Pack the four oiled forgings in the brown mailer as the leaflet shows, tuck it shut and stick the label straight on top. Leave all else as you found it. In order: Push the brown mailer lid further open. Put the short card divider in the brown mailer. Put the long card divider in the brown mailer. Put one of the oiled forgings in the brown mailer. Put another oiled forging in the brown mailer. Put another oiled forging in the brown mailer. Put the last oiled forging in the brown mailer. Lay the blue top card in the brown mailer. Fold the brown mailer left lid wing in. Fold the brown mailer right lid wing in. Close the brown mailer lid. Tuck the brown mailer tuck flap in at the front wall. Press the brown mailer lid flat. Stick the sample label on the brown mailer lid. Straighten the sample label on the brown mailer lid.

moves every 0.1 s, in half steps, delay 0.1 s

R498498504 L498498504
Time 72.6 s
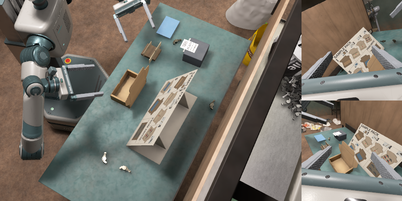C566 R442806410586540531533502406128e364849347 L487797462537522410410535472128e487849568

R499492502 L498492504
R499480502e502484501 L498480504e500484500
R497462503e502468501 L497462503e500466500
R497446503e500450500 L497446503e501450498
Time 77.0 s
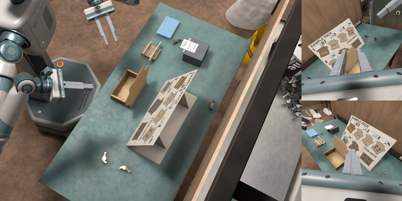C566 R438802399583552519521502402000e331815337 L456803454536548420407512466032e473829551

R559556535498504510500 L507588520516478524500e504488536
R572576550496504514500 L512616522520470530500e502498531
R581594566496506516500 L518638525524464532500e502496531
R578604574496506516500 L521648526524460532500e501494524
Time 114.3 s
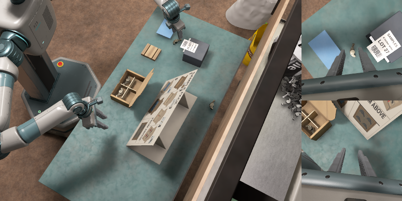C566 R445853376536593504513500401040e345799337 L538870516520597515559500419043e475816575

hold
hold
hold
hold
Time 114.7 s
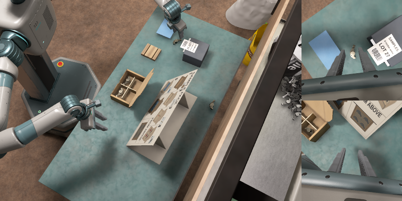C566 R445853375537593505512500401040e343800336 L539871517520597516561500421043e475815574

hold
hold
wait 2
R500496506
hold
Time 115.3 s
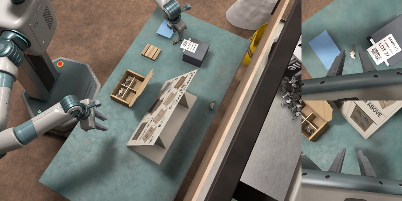C566 R445853375537593505512500401040e343800336 L539871516520597516561500420043e475815574

hold
hold
hold
L486510496
L477524493500502500500
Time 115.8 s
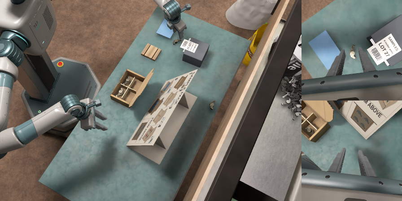C566 R445853376537593505512500401040e343800336 L539871516520597516561500421043e475815574

L479542493
L488552497
L496558500
L497556501
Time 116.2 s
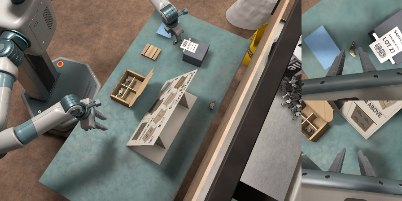C566 R445853376537593505512500401040e343800336 L536878515520597516560500420043e474819575

L499538502
hold
hold
hold
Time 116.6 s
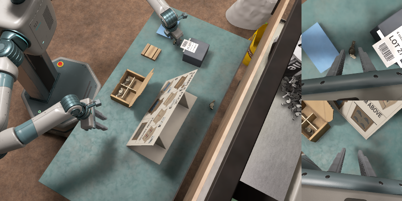C566 R445853376537593505512500401040e344799336 L536885515520597516560500420043e474823574

L499498502498500499470
hold
hold
L497498503
hold
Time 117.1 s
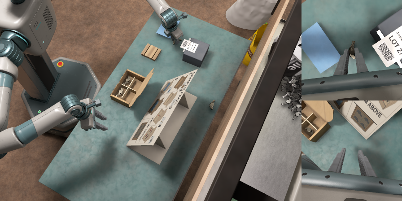C566 R445853376537593505512500401040e343800336 L536885515521597515560500420020e474823575

L498498504500500500491
hold
L499498502
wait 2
L497464501501504498500
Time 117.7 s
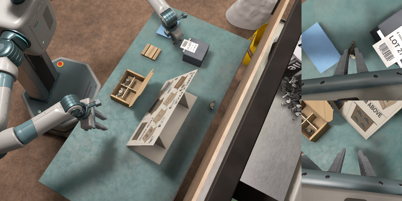C566 R445853376537593505512500401040e343800336 L536885515521597515560500420020e474823575

L494428498501510498500
L486392486500532494500
L475380472499554491500
L468374463498570488500
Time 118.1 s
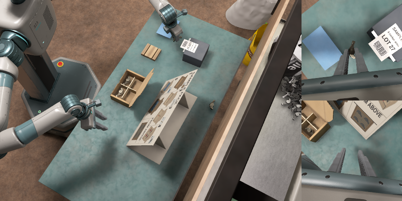C566 R445853376537593505512500401040e343800336 L536875514523596514554499416020e474818576

L464374457499576487500
L461380453499580487500
L456390449501582487500
L449408440502580490500e498452510
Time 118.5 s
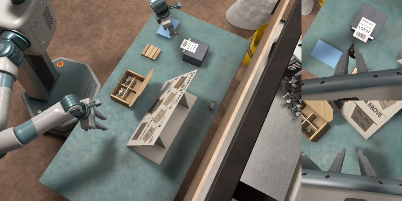C566 R445853376537593505512500401040e343800336 L530853506535594500511496401020e474808583

L440428425506580492500e501462492
L429454412511580494500
L421478400516580494500
L417490394518580492500
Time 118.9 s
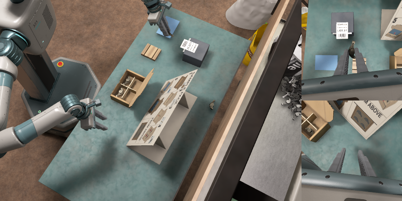C566 R445853376537593505512500401040e343799336 L520839494537592486462501407020e474801582

L413496392516580492500
L413498392516578492500
L415504393514578493500
L419516399513580495500
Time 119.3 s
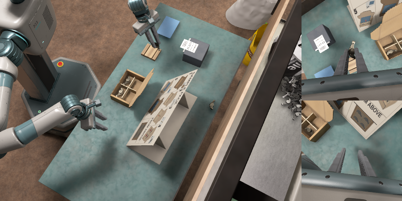C566 R445853376537593505512500401040e343799336 L505839474532592479423513437020e475799570

L426534406512580498500
L434556418510580502500
L443576429508580506500
L449592440507580509500
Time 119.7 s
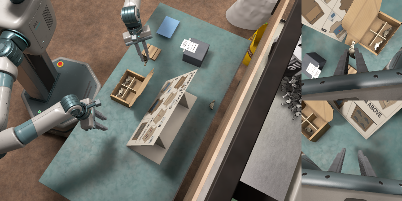C566 R445853376537593505512500401040e344799336 L491844456522594473403518483020e476801557

L453600446507580514500
L460598455505572513500
L466586462504562510500
L477554477502540505500
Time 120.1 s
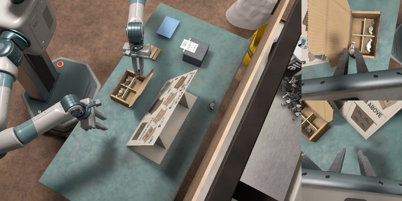C566 R445853376537593505512500401040e344799336 L483861446501596472405510531020e476811548

L489524491501520503500
hold
hold
hold
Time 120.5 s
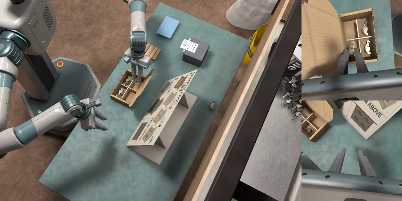C566 R445853376537593505512500401040e344799336 L481869443494596474412507547020e475816544

L498516504
L500534506
L500550506
L500554504
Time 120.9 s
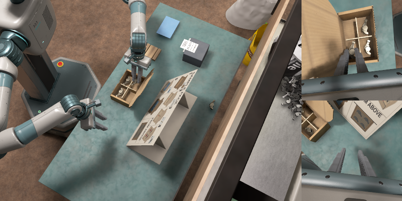C566 R445853376537593505512500401040e344799336 L481873443493596474412507547020e475817545

L498554504
L497550501
L499532502
L499516502
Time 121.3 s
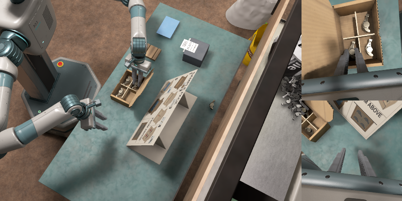C566 R445853376537593505512500401040e344799336 L481882443494596474412507547020e474823545

hold
hold
hold
L498498504500500500510
L498498504500500500504
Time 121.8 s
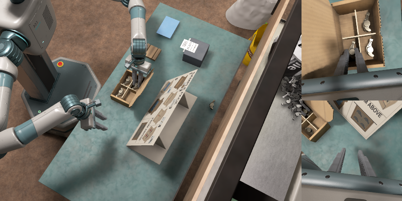C566 R445853376537593505512500401040e344799336 L481884443494596474412507547020e474824545

L498478504
L499446502
L498412504500498500500
L498390510500496500500
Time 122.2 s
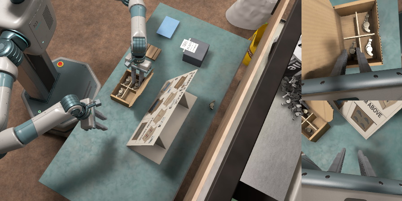C566 R445853376537593505512500401040e344799336 L481878443494596474412507547030e474822545

L499388534498488499500
L499404575498474499500
L500428613498460499500
L502450635497454501500
